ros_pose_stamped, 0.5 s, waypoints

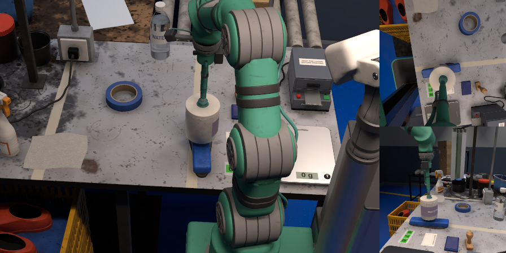R 161 -457 962, -1 -5 -100, 6 -100 5, 0. Camera 186 786 2133, 0 -70 -71, -100 -4 3
pose: {position: {x: 0.1607, y: -0.4570, z: 0.9622}, orientation: {x: 0.999, y: 0.030, z: -0.003, w: 0.024}}
gripper: {position: 0.0000}

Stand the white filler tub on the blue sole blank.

pose: {position: {x: 0.1602, y: -0.4559, z: 0.9540}, orientation: {x: 0.999, y: 0.029, z: 0.002, w: 0.018}}
